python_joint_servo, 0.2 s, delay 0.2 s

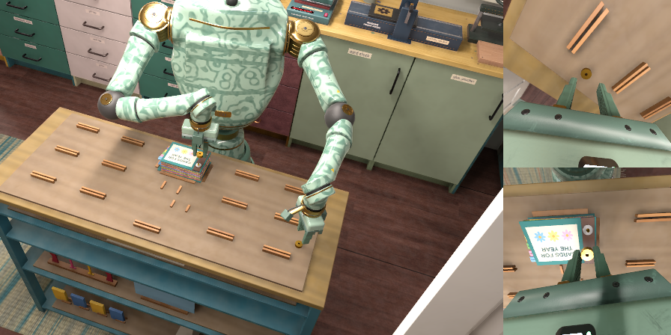R joints 62 23 -73 121 114 -136 -36, 342 -58 105, 1 0 -100, 8 100 0, 23. L joints 73 29 -68 52 102 -105 -21, 602 290 64, -1 -1 -100, -96 -26 2, 39. Torso joints 359. Base. Camera 1417 66 1166, -70 3 -72, -5 99 10
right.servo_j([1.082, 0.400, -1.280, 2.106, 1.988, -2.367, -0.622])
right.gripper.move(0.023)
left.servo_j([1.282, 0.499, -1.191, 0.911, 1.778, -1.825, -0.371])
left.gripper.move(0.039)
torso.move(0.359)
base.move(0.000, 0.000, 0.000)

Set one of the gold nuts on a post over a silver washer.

right.servo_j([1.082, 0.400, -1.279, 2.104, 1.988, -2.367, -0.624])
right.gripper.move(0.017)
left.servo_j([1.285, 0.493, -1.191, 0.901, 1.767, -1.817, -0.379])
